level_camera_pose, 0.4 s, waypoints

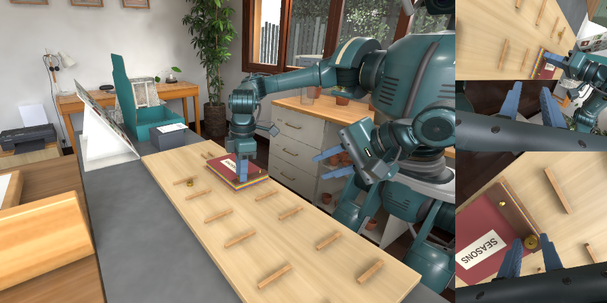R 34 356 603, -1 100 0, 21 0 -98, 29. L 202 253 457, -53 64 56, -44 -77 47, 30. Base. Camera 423, -1 43 90, 100 1 0
R509589401499600500521500402029 L551563364447564556456423547030 B500500500

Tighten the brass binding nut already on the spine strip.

R509589401499600499587501451029
